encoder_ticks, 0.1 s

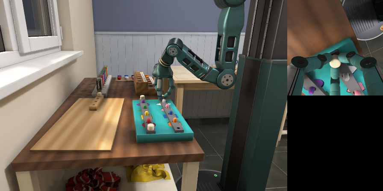R joints 3 -8 136 -33 -101 -138, 328 -70 862, -1 1 -100, -51 86 1, 17, tips 0 -16 151, 14 8 152, -16 9 152. Torso joints 668. Base. Camera 517 827 1154, -10 -95 -31, -99 11 1
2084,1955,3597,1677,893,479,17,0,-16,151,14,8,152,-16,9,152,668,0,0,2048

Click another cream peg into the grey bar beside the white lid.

2084,1956,3599,1677,891,477,18,0,-17,150,14,8,152,-18,10,151,669,0,0,2048
